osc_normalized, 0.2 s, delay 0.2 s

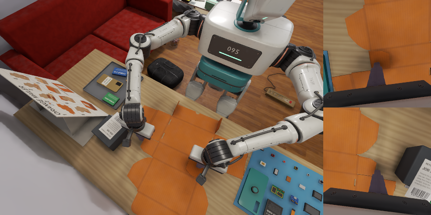R 604 -178 26, 1 0 -100, 12 -99 0, 0. L 569 107 19, 0 -1 -100, 12 -99 1, 0. Base. Camera 741 20 735, -40 -25 -88, -53 85 0

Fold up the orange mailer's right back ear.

[-0.001, 0.049, -0.007, 0.000, 0.000, 0.000, 1.00, 0.000, 0.000, 0.000, 0.000, 0.000, 0.000, 1.00, 0.000, 0.000, 0.000]
